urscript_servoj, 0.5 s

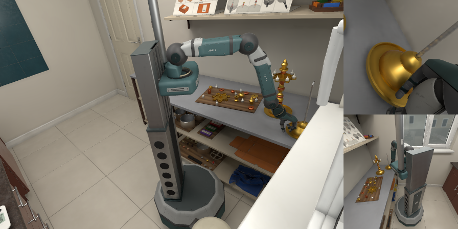R joints 0 81 82 -20 0, 650 19 30, 0 0 -100, 100 1 0, 10, tips 15 29 125, 15 64 125, 7 44 74. Torso joints 810. Base. Camera 244 -1036 865, -21 82 -53, 98 15 -15
servoj([-0.0057, 1.4169, 1.4388, -0.3577, 0.0002])
rq_move(230)
set_thumb([0.015, 0.029, 0.125])
set_index([0.015, 0.064, 0.125])
set_middle([0.007, 0.044, 0.074])
set_torso([0.810])
set_base([0.000, 0.000, 0.0000])

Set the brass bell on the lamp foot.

servoj([-0.0038, 1.4441, 1.4135, -0.3602, -0.0001])
rq_move(229)
set_index([0.015, 0.065, 0.125])
set_base([0.000, 0.000, 0.0004])
